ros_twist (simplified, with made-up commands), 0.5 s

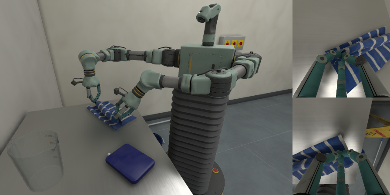R 389 -563 54, 0 0 -100, -97 -26 0, 0, tips 0 -7 146, 8 6 146, -5 2 146. L 482 -331 49, 30 -57 -77, -32 -82 48, 0, tips 0 7 147, 11 -1 147, -5 -1 147. Camera 1023 76 446, -83 -39 -41, -42 91 0

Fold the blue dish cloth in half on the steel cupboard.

right_twist: {linear: {x: -0.037, y: 0.014, z: -0.046}, angular: {x: 0.00, y: 0.00, z: 0.00}}
right_gripper: {position: 0.029}
right_thumb: {thumb_x: 0.000, thumb_y: 0.000, thumb_z: 0.000}
right_index: {index_x: 0.000, index_y: 0.000, index_z: 0.000}
right_middle: {middle_x: 0.000, middle_y: 0.000, middle_z: 0.000}
left_twist: {linear: {x: -0.040, y: 0.014, z: -0.038}, angular: {x: 0.00, y: 0.00, z: 0.00}}
left_gripper: {position: 0.034}
left_thumb: {thumb_x: 0.000, thumb_y: 0.000, thumb_z: 0.000}
left_index: {index_x: 0.000, index_y: 0.000, index_z: 0.000}
left_middle: {middle_x: 0.000, middle_y: 0.000, middle_z: 0.000}
